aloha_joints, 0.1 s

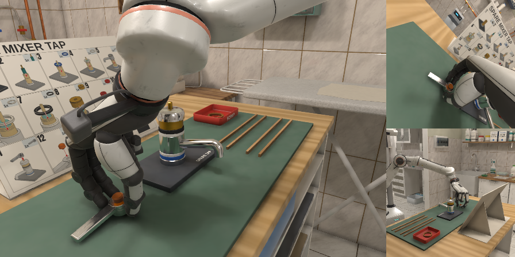R joints -56 32 78 -56 64 43, 541 521 34, 3 -16 -99, 98 20 0, 36, tips 22 38 176, 34 96 178, 9 94 178, -14 57 93, -30 55 84. Torso joints 367. Camera 181 697 296, 68 -65 -35, -69 -72 -2
[-0.976, 0.553, 1.360, -0.982, 1.109, 0.750, 0.26, 0.022, 0.038, 0.176, 0.034, 0.096, 0.178, 0.009, 0.094, 0.178, -0.014, 0.057, 0.093, -0.030, 0.055, 0.084, 0.367]

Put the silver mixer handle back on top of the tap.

[-0.976, 0.553, 1.361, -0.982, 1.109, 0.750, 0.21, 0.022, 0.042, 0.176, 0.033, 0.093, 0.178, 0.009, 0.089, 0.178, -0.014, 0.057, 0.094, -0.030, 0.055, 0.085, 0.367]
